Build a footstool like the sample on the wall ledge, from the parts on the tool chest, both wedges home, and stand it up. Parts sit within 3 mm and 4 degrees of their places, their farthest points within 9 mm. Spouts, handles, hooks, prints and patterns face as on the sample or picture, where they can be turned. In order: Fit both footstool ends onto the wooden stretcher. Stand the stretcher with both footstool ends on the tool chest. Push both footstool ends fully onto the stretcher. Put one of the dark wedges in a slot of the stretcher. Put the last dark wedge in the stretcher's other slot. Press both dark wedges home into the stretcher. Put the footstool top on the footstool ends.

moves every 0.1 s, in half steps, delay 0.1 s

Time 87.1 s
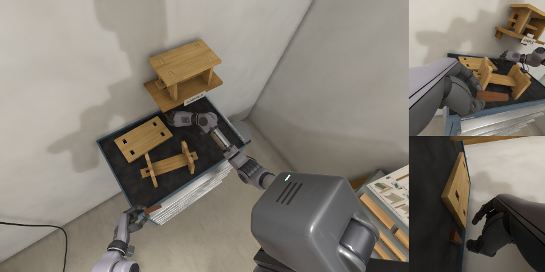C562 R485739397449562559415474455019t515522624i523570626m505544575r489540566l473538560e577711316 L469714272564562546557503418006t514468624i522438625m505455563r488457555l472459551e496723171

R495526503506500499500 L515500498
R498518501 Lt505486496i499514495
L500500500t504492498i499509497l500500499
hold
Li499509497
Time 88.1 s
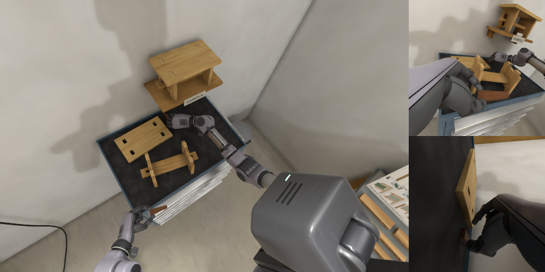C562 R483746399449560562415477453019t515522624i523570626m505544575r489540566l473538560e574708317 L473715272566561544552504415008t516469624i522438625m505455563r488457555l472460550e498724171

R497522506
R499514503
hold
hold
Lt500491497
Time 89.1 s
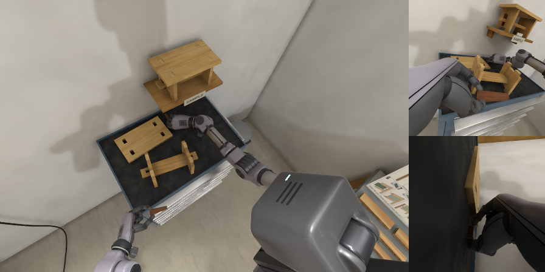C562 R482750400449560562415477453014t514526624i522566626m505544575r489540566l473538560e573705320 L473715272566561544552504415008t515469624i522438625m505455563r488457555l472460550e498724171

R499506498499498498500t501504500i499494500
Rt501504500i499494500
R499504498500500500500t502500500i500498499
Rt503508498i499491496m500500499r500500499l500500499
Rt504517495i499483493m500500497r500500497l500500497
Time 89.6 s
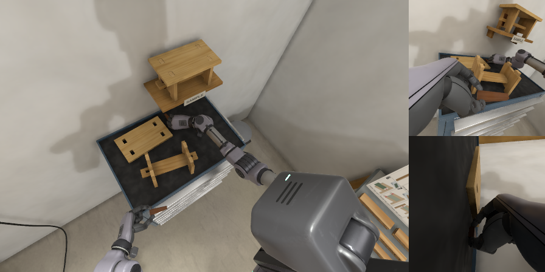C562 R482750400450560562415478453009t513528624i522561626m505544575r489540566l473538560e572705320 L473715272566561544552504415008t515469624i522438625m505455563r488457555l472460550e498724171

Rt505524492i498478491
Ri498479491m500500497r500500497l500500498 Lt503491498
Rm500500497r500500497l500500498
Rm500500497r500500497l500500498
R500500500m500500497r500500497l500500498
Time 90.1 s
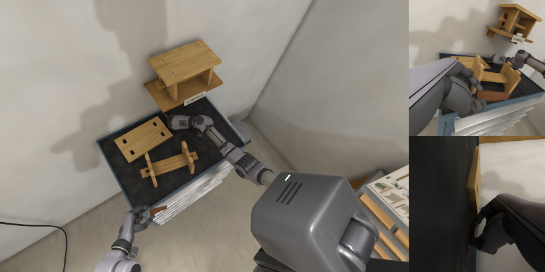C562 R482751400450560562415477453007t512530624i522559625m505544570r489540561l473538556e572705320 L473715272566561544552504415008t516469624i522438625m505455563r488457555l472460550e498724171

R502490499
R503480498497500499500t506519494i499483493m500500497r500501497l500501498 L500500500501502502500
R507466492493498499500t505512497i499489496m500500497l500501498 L495500507503504505500
R514458485486496496500t504510498i499491497m500500497r500501498l500501498 L488500516507506512500
R527456478480496493500m500501497r500501499l500501498 L479498528510512522500
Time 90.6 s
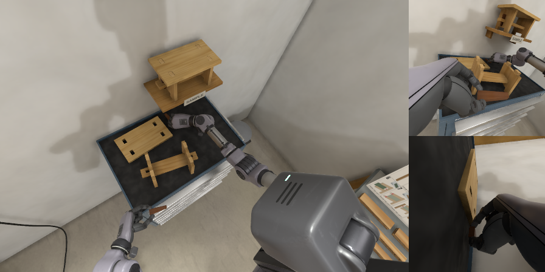C562 R483746398449563559415476453007t513530624i522560625m505544565r488541557l473539553e574706319 L472715273565562543551507414008t516469624i522438625m505455563r488457555l472460550e497724172

R537458472473496492500t503511497i499489496r500501499 L471498535512516530500
R544462468470496492500t503514496i499487495r500502499l500501499 L469496538513516534500t501489497l500500501
R547462464472496491500t503516495i499485494 L469496538513516534500t501487496i499512496
R547462457471498489500t504518494i499483493 L470494540513518534500t502485496i499514495
R542464453471498489500t504520493i498481492 L470494540513518534500t503483495i499516494
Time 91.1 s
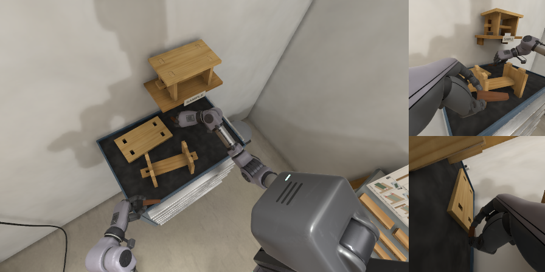C562 R494736389454579541415472456008t513530624i522560625m505545563r488543556l472540551e581711318 L464714282553574542533528410007t515469624i522438625m505455563r488457555l472459551e495725185

R539466451471498489500t504522493i498479491 L474494543512518533500t503481494i498518493
R537468447471500489500 L476496543510518534500t503479493i498521492
R537470447473500490500t505521493 L479494544512520533500t504479493
R537468447473502490500 L481494543512520533500
R540470450473502490500 L481494543511518531500i498520491
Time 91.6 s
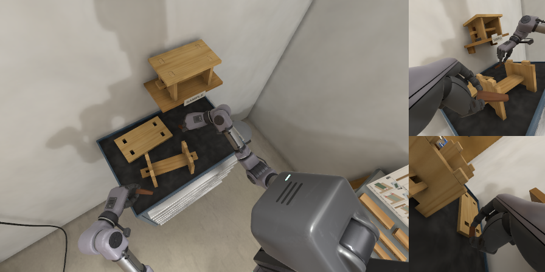C562 R505727375462590520412471463007t512531624i522560625m505545563r488543556l472540551e589715316 L457713293537583542506543410006t514468624i522438625m505455563r488457555l472459551e492722201

R544470452473500490500 L480494541509518532500
R549470449473500488500 L479490540510518534500
R550468446470500487500 L476488539510518534500
R545468442469498486500 L479488540510518534500t505481494i498518493
R536466443471498485500 L482490542510520534500t506479493i499520492
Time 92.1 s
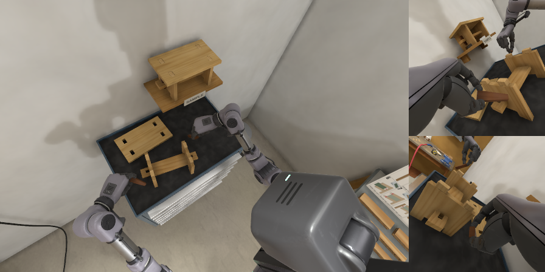C562 R518720361473596498408473472007t512531624i522560625m505545563r488543556l472540551e599717317 L450711304518587545477548416006t514468624i522439625m505455563r488457555l472459551e489717215

R519468441473498488500 L493492545509522532500
R503470436472500491500 L507494549510524529500t505482494i499517493
R486474439474500494500 L522498554509526525500t504485495i499515494
R475482448477500497500t507521493 L531504554510526522500t504487496i499513495
R477506467484500500500t507518494i499482492 L527520540508520514500t503491497i499509497l500500499
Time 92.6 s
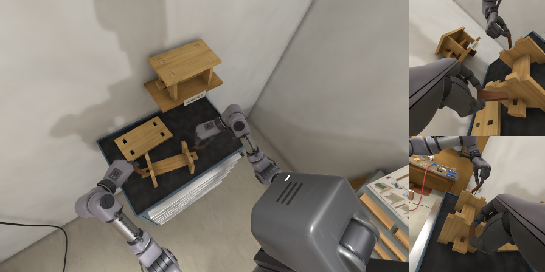C562 R520712344482595476406476477007t512531624i522560625m505545563r488543556l472540551e600717317 L451710317506586550447546428007t515469624i522438625m505455563r488457555l472459551e489710228

R487526482491502500500t506511497i499488496 L520534523505512509500t503490497i499510497
R498532492t504509498i499490497 L509536508t502491497i499509497
R499522498 L504528502
R499510503 L500514500500500500500
hold
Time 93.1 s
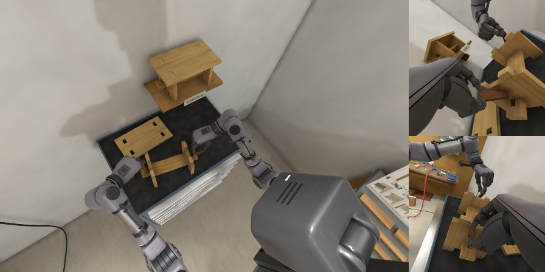C562 R518717340481594470405475480008t515529624i522560626m505545563r488543556l472540551e597720312 L454717322505585552439544434008t516469624i522438625m505455563r488457555l472460550e492710233

hold
hold
R499504498500496500500 L498504501500502500500
R499510498503494501500t501511497 L498510501499504498500
R499516498504494502500 L498516504499506498500
R501520497504494502500 L498518504
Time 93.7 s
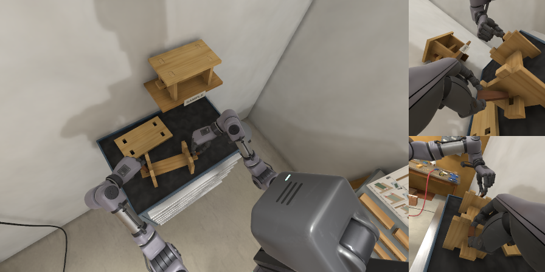C562 R518718340482594471406475477008t514529624i522560626m505545563r488543556l472540551e597720312 L454718322507585552438545435008t516469624i522438625m505455563r488457555l472460550e492709233

R502516495 L497516506500504500500
R502510492 L498510508t500490498
R501504497492500498500 L498504505506500503500
R499504503485500494500 L502504499513498506500
R497502511476498490500 L504504491525498511500
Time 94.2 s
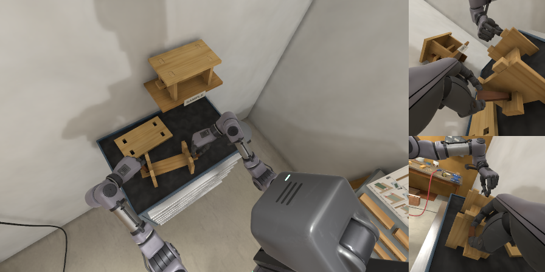C562 R518722339483593468407474475008t513529624i522561626m505545563r488543556l472540551e598721311 L454721323507584554436545438008t515469624i522438625m505455563r488457555l472460550e491708233

R492502518470498487500 L506504483531500514500
R492504523466498485500 L509504479532500516500t503489497i499510497l500500501
R491504521469500486500t502511497i499489496 L509504479531498514500t503491497i499508497
R493506520472500486500t502513496i499487495 L509506479530498513500
R494508517475500489500t503516495i499485494 L509508479526500513500t502488497i499511497
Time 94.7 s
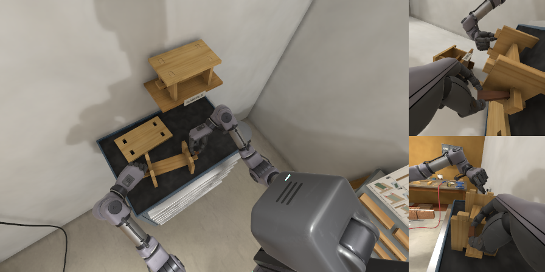C562 R516722343494583444404480480008t513530624i522560626m505545563r488543556l472540551e592715318 L455721320496567574431552450008t515469624i522438625m505455563r488457555l472459551e496717223

R495510512483500491500t503518495i499483493 L506508485517500509500t503487496i499514495
R496506509491500496500t504520494i499481492 L505506493509500504500t502489497i499512496
Rt504522493i498479491 L502504496t502492498i499509497
R500504500t505522493 Lt503490497i499511496
Lt503487496i499514495
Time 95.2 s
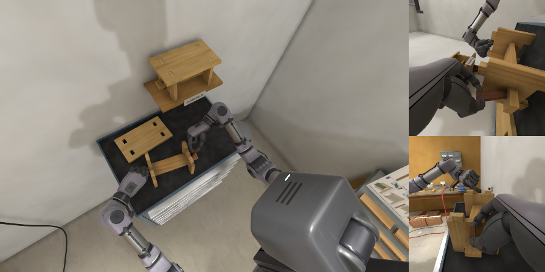C562 R515722345498576435403482482006t511531624i522559625m505545563r488543556l472540551e589711322 L456722317492558581428553456007t514468624i522438625m505455563r488457555l472459551e498721216

Rt507521493 Lt504485495i499516494
R500500500500500500500 Lt504483494i499518493
hold
L500502500t504483495
hold
Rt506519494i499483493 Lt503486496i499515495
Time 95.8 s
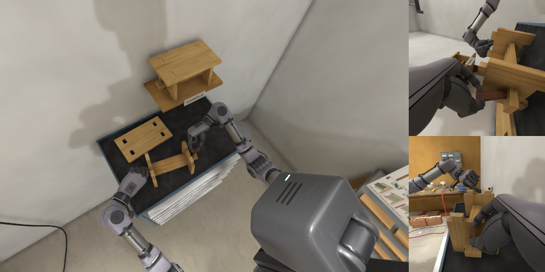C562 R515722346498576435403482482006t511530624i522559625m505545563r488543556l472540551e588711322 L456722317492558581428553456006t515468623i522438625m505455563r488457555l472459551e498721216

Rt502508498i499493498 Lt501494498i499506498
Rt500499500i500501500 Lt500500499i500499500
Lt500501500
hold
Rt500499500i500500499 Lt501501500i500500499
Rt500498500i500502500 Lt501502500i500498500
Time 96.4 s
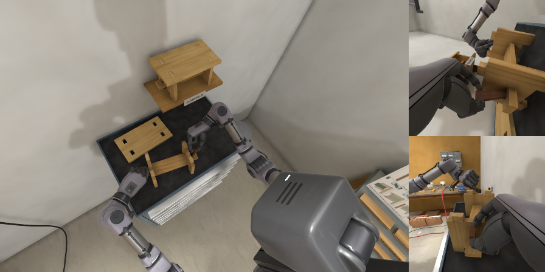C562 R515722345498576435403482482009t511528624i522561625m505545563r488543556l472540551e588711322 L456722317493558581428553456009t514469624i522436625m505455563r488457555l472459551e498721216

Rt501495500i500506500m500499502r500499502l500499502 Lt500503500i500497500
Rt503496500i501506500m500499506r500498506l500499504 Lt500502500
Rt503498500i500504500m500498507r500497507l501498505 Lt500503500m500501505r500502504l500502503
Rt502500500m500499507r500498506l500498505 Lm500502507r500503506l500501504
R500496500m500500505r500499504l500499504 L500494500t500502501m500502507r500502507l500501504
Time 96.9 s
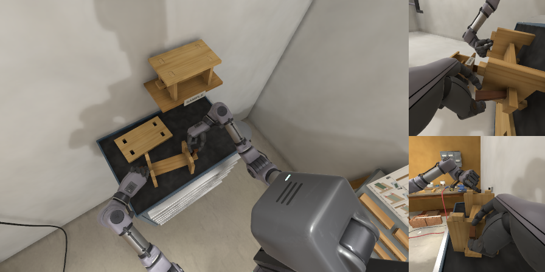C562 R515722345498576435403482482016t513524624i522567625m505543568r489541561l473539555e588711322 L456722317493558581428553456013t514473624i522433625m505455564r488457556l472460552e498721216

R499492498t501501500m500501504r500500503l500500503 L501488502i500499501m500500506r500501506l500501504
R494490497 L504482502r500500504l500501504
R485490494 L509482504t501501500m500499503r500500503l500501503
R483488494 L515486506
R485488494t501501500 L520492507
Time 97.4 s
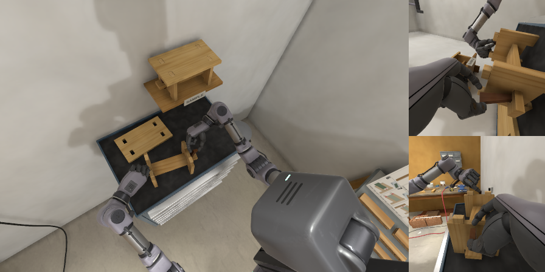C562 R515721345498576435403482482017t514524624i522568625m505543574r489540566l473538559e587710322 L457720318492558581428553455016t514475624i522432626m505457573r489460565l473462558e499721217

R494480497503498501500 L515490506
R500470500505496504500 L506480503
R504470502513494511500 L492472502491502496500
R506478503521492516500 L481472504482504492500
R506486503526490517500 L476478502473506490500
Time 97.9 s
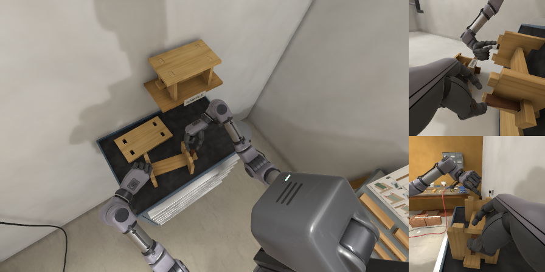C562 R513715344497579439404480479016t515525624i522568625m505544574r489540566l473538559e586709322 L459715319493560580428553455017t515476624i522432626m505456574r489460566l473462559e500721219

R506490503527490519500 L477486504470506487500
R507494505527488519500 L480492505465506487500
R510496506526488517500 L484498504464504486500
R510496506528488516500 L487498505463504487500
R509498504529488518500 L490500503463504487500
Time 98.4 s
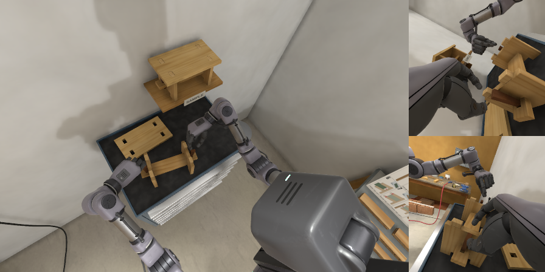C562 R514713346487590459412471464016t515525624i522568625m505544574r489540566l473538559e589711322 L454712319505580560431547444017t515476624i522432626m505456574r489460566l473462559e490710229

R509498504529488518500 L495496503463502487500
R511502503527488515500 L497498502463502487500
R508510502520492511500 L498504501465502490500
R505518502514494508500 L500510500470502492500
R504518500507496505500 L503514498481500495500
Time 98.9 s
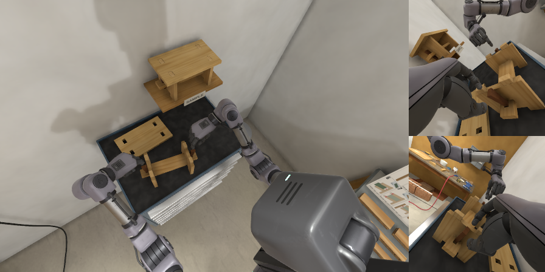C562 R516714348476595480420469448016t515525624i522568625m505544574r489540566l473538559e593713321 L453713319517594530435534432017t515476624i522432626m505456574r489460566l473462559e485698240

R502512499 L502516499491500496500
L500512500497500499500
hold
hold
hold
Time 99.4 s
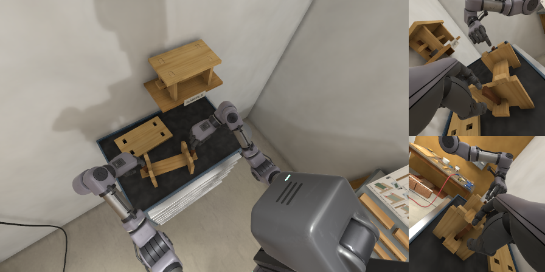C562 R517716348475595482422469446016t515525624i522568625m505544574r489540566l473538559e594714320 L454716318520596522435530430017t515476624i522432626m505456574r489460566l473462559e484696242

R501504502 L499504498
R501508502 L497508499
R504514502499502498500 L496512498
R503516501 L498514497
R499514498 L502514496
R495510496 L505512497
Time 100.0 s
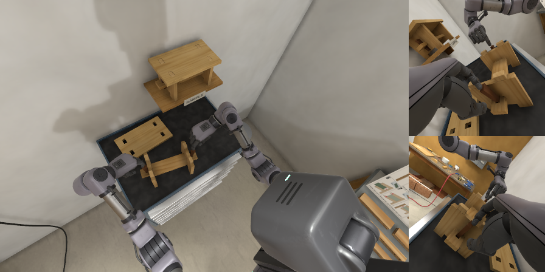C562 R517719349475595482421469446016t515525624i522568625m505544574r489540566l473538559e595715319 L453718318520596522435530430017t515476624i522432626m505456574r489460566l473462559e484696241

R496510493i500501501 L506516494498500501500i500501499
R500516491 L507522492
R504522491 L506526490
R505526493 L507530489i500503500
R505526493 L506530490
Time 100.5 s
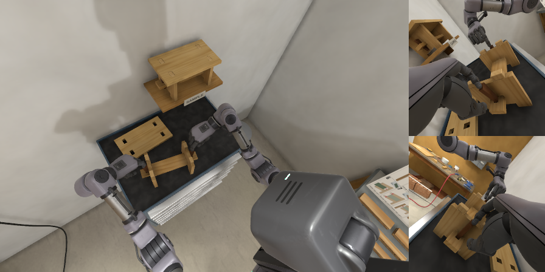C562 R516719348474595482422468446017t515525624i522569626m505544574r489540566l473538559e595716318 L454719317520595523435530430017t515476624i523430625m505456574r489460566l473462559e485698240

R507528492 L506528490i500504500
hold
Li500505500
Li500506500
Ri500498500
Ri500497500 L508528491i500507500
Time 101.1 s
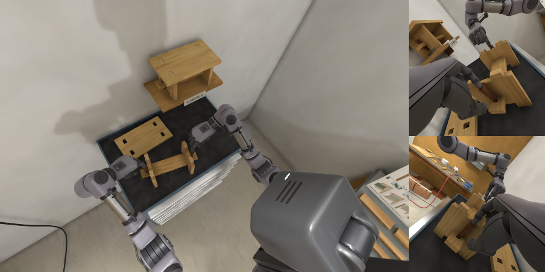C562 R516720348473594481422467446017t515525624i523570625m505544574r489540566l473538559e596716318 L454720317521595523436531430018t515476624i523430625m505456574r489460566l473462559e485699239

R505528493 L507532492
R503532494i500497501 L507536492i499507500
R503540494 L507542492i499508500
R504544491i500496501 L508548491
R506548490 L508552491i499508499
R506548490 L510552490i499509498
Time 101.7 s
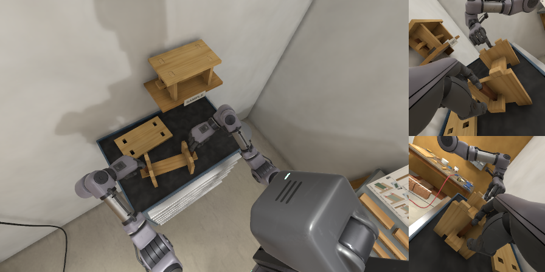C562 R516722348473594481422467446016t515525624i522568626m505544574r489540566l473538559e596716317 L453722318521595524436532430017t515476624i522430627m505456574r489460566l473462559e485699239

R506548490 L509552488
R506546490 L509552488
R506546490 L509552488
R507546492 L509552488
R507542492i500498499 L506548487
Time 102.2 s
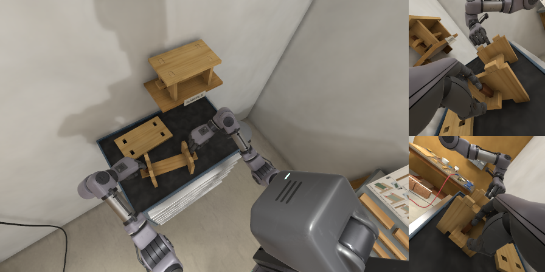C562 R516726348473594481422467446016t515525624i522568626m505544574r489540566l473538559e596718316 L454726318521595524436532430017t515476624i522431626m505456574r489460566l473462559e486700239

R506538490 L506544487
R504530491 L507536489i499509498
R502522492i500497500 L507530492i499510498
R502516495 L506522494
R502512495i500496501 L504516495i499510499
